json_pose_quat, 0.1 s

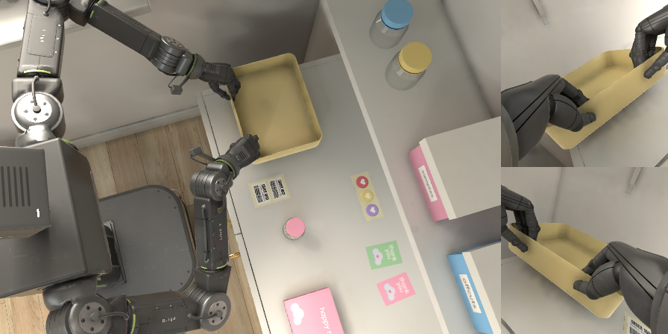R 492 117 75, 18 48 -86, 92 23 32, 0, tips 14 30 104, 15 42 105, 4 40 103, -11 38 102, -23 40 92. L 490 243 73, 23 -38 -90, -93 19 -32, 0, tips 15 -31 104, 21 -44 106, 4 -41 103, -10 -39 103, -23 -41 92. Camera 409 -207 1203, 7 21 -97, 96 -28 0
{"right": {"position": [0.492, 0.117, 0.075], "rotation": [0.069, -0.567, -0.780, -0.257], "gripper": 0.000, "thumb": [0.014, 0.030, 0.104], "index": [0.015, 0.042, 0.105], "middle": [0.004, 0.040, 0.103], "ring": [-0.011, 0.038, 0.102], "little": [-0.023, 0.040, 0.092]}, "left": {"position": [0.490, 0.243, 0.073], "rotation": [0.025, 0.595, -0.770, 0.228], "gripper": 0.000, "thumb": [0.015, -0.031, 0.104], "index": [0.021, -0.044, 0.106], "middle": [0.004, -0.041, 0.103], "ring": [-0.010, -0.039, 0.103], "little": [-0.023, -0.041, 0.092]}}

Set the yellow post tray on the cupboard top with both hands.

{"right": {"position": [0.527, 0.111, 0.078], "rotation": [0.069, -0.567, -0.779, -0.257], "thumb": [0.017, 0.050, 0.096], "index": [0.016, 0.030, 0.100], "middle": [0.004, 0.041, 0.103], "ring": [-0.010, 0.038, 0.102]}, "left": {"position": [0.526, 0.237, 0.076], "rotation": [0.026, 0.593, -0.772, 0.228], "thumb": [0.016, -0.050, 0.095], "index": [0.016, -0.029, 0.099], "ring": [-0.010, -0.040, 0.102]}}
